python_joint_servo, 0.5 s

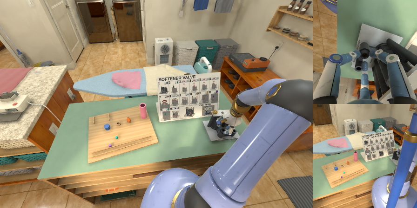R joints 59 33 21 106 -16 42 -15, 404 -309 87, 4 -1 -100, 97 -25 4, 26, tips 0 -21 146, 18 10 146, -19 10 146. Torso joints 575. Base. Camera 20 140 750, 69 -9 -72, -13 -99 0
arm.servo_j([1.027, 0.583, 0.365, 1.846, -0.273, 0.728, -0.266])
arm.gripper.move(0.026)
arm.move_thumb(0.000, -0.021, 0.146)
arm.move_index(0.018, 0.010, 0.146)
arm.move_middle(-0.019, 0.010, 0.146)
torso.move(0.575)
base.move(0.000, 0.000, 0.000)

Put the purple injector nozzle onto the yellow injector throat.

arm.servo_j([1.036, 0.474, 0.430, 1.893, -0.251, 0.795, -0.229])
arm.gripper.move(0.027)
arm.move_index(0.018, 0.011, 0.146)
arm.move_middle(-0.018, 0.010, 0.146)
